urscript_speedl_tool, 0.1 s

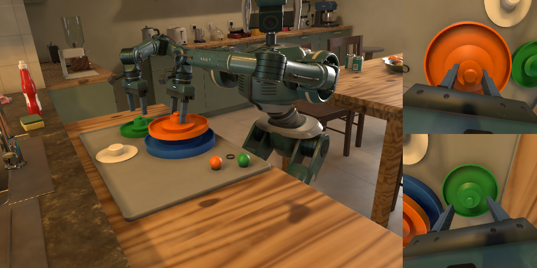R -275 361 1180, 0 100 0, -70 0 71, 74. L -106 350 1021, -18 97 -13, -58 0 82, 50. Base. Camera 454, -3 38 93, 100 7 0

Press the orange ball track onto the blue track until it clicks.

speedl(in_tool([0.000, 0.000, 0.000, 0.00, 0.00, 0.00]), a=5) # right
rq_move(83) # right
speedl(in_tool([0.009, 0.000, -0.039, 0.00, 0.00, 0.00]), a=5) # left
rq_move(166) # left
set_base([0.000, 0.000, 0.00])
